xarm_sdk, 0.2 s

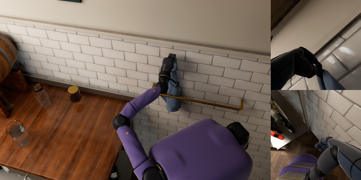R 290 -107 818, -41 52 -75, 77 -25 -59, 83, tips 17 -11 104, 26 92 107, 7 92 107. L 537 -164 1438, 68 -68 -28, -20 19 -96, 0, tips 15 -35 106, 26 -44 107, 7 -44 107. Camera -414 519 2465, 61 -28 -74, -47 -88 -5
right.set_servo_cartesian([289.7, -107.4, 817.9, -142.0, -17.3, 58.9])
right.set_gripper_position(850)
right.move_thumb(16.7, -10.8, 104.2)
right.move_index(26.3, 91.8, 106.6)
right.move_middle(7.2, 91.8, 106.6)
left.set_servo_cartesian([536.8, -164.3, 1437.9, -106.3, -0.4, -134.9])
left.set_gripper_position(0)
left.move_thumb(15.2, -35.1, 106.0)
left.move_index(26.3, -43.6, 107.4)
left.move_middle(7.2, -43.7, 107.4)

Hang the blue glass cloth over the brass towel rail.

right.set_servo_cartesian([289.8, -107.5, 817.8, -142.0, -17.2, 58.9])
left.set_servo_cartesian([536.5, -164.1, 1417.1, -108.9, -0.4, -134.9])
left.move_thumb(20.6, -63.9, 91.7)
left.move_index(26.3, -24.5, 95.5)
left.move_middle(7.2, -32.5, 101.5)
